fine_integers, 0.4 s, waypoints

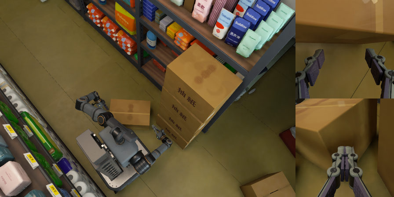R 427 58 132, 4 97 -24, 96 -10 -25, 0. L 165 477 126, 6 -62 -78, -59 -65 48, 75. Camera -51 -390 2277, 27 31 -91, 77 -63 1
42723,5771,13208,-15455,-11354,-9438,0,16459,47749,12552,23838,-7455,3414,7459

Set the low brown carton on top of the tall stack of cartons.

42653,6009,13272,-15351,-11393,-9535,0,16093,47200,12192,23793,-7523,3455,7459
